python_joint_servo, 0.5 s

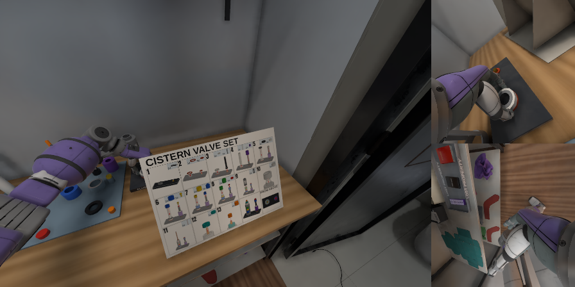R joints -22 30 -9 104 -101 43 -116, 140 -107 677, 11 99 -12, 17 -14 -97, 96, tips 15 -12 123, 21 106 124, 4 106 125, -13 107 122. L joints 65 48 -25 61 87 -79 -70, 547 376 861, 1 0 -100, -49 87 -1, 51, tips 16 -12 125, 25 -78 126, 7 -77 126, -10 -43 55. Torso joints 440. Base. Head 9 37. Camera 169 13 1337, 78 12 -61, 15 -99 0
right.servo_j([-0.384, 0.515, -0.153, 1.821, -1.758, 0.747, -2.031])
right.gripper.move(0.096)
right.move_thumb(0.015, -0.012, 0.123)
right.move_index(0.021, 0.106, 0.124)
right.move_middle(0.004, 0.106, 0.125)
right.move_ring(-0.013, 0.107, 0.122)
left.servo_j([1.142, 0.845, -0.435, 1.062, 1.522, -1.380, -1.228])
left.gripper.move(0.051)
left.move_thumb(0.016, -0.012, 0.125)
left.move_index(0.025, -0.078, 0.126)
left.move_middle(0.007, -0.077, 0.126)
left.move_ring(-0.010, -0.043, 0.055)
torso.move(0.440)
base.move(0.000, 0.000, 0.000)
head.move(0.152, 0.653)

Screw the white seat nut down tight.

right.servo_j([-0.384, 0.516, -0.153, 1.822, -1.758, 0.748, -2.030])
left.servo_j([0.828, 0.938, -0.311, 1.545, 1.040, -1.047, -0.103])
left.gripper.move(0.064)
left.move_thumb(0.015, -0.007, 0.125)
left.move_index(0.024, -0.087, 0.126)
left.move_middle(0.007, -0.087, 0.125)
left.move_ring(-0.010, -0.040, 0.061)
